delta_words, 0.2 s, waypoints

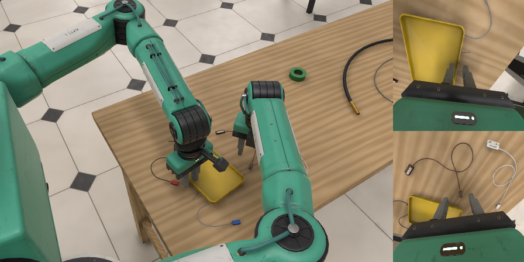R 159 738 579, 0 100 0, 94 0 -35, 50. L -7 762 510, 0 100 0, -76 0 -64, 22. Camera 789, 1 75 67, 100 -1 0

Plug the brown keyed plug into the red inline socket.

R right 3 down 10 away 1 tipaway 0 close 30 L left 18 up 18 away 3 ccw 13
